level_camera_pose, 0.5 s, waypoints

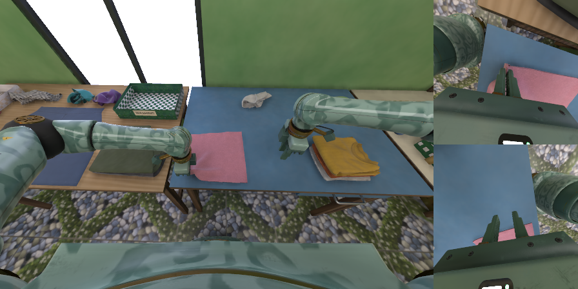R 252 463 294, 0 100 -2, -13 -2 -99, 28. L -120 554 262, 0 100 0, -4 0 100, 4. Base. Head 0 54. Camera 1370, 0 81 58, 100 0 0
R563616323500600498487498401028 L470638315500600500496500600004 B500500500 E500500

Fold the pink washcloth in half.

R561616323500600498488498401028 L469639314499600500496500600000
